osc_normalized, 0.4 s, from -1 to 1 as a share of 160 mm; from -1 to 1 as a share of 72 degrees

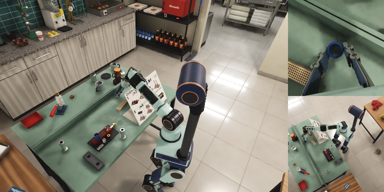R 604 -394 41, 47 22 -85, 44 -90 1, 38. Base. Camera -18 810 1199, 22 -72 -66, -96 -30 1

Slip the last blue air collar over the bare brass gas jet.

[-0.036, 0.158, 0.437, -0.001, -0.002, 0.006, 1.00, 0.000, 0.000, 0.000]
